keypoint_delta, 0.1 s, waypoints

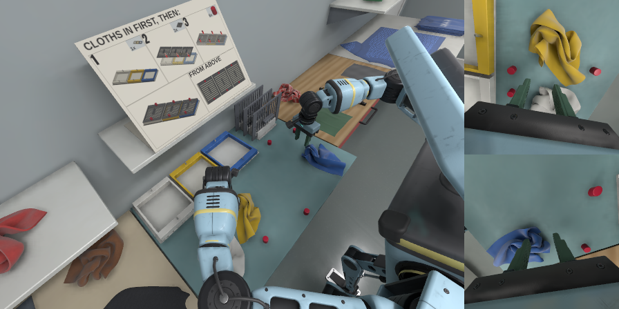R 261 717 672, 1 100 0, -59 1 81, 45. L -86 712 339, 0 100 -1, 72 0 -69, 45. Base. Camera 821, -7 76 65, 100 9 0

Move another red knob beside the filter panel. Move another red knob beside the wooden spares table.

R495500452501500498500500498 L522501487501500500501501500 B500500500
